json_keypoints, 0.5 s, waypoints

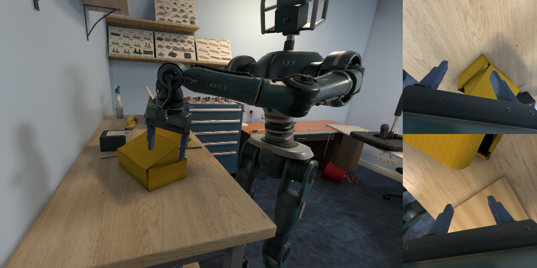R 378 -364 1003, 0 17 -98, 71 -69 -12, 70. L 586 0 1056, -2 -18 -98, 56 -82 14, 85. Base. Camera 839 460 1267, -61 -74 -29, -78 62 5
{"right": {"points": [377.9, -384.6, 1120.8, 345.7, -332.8, 1008.2, 409.4, -394.8, 997.1]}, "left": {"points": [587.7, 20.9, 1173.7, 615.3, -43.7, 1063.0, 556.5, 42.7, 1048.3]}, "base": [0.0, 0.0, 0.000]}

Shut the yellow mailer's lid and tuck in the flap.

{"right": {"points": [469.6, -422.7, 1096.4, 425.4, -384.6, 982.4, 512.3, -406.0, 976.8]}, "left": {"points": [587.9, 20.9, 1173.4, 615.5, -43.6, 1062.7, 556.7, 42.8, 1048.0]}}
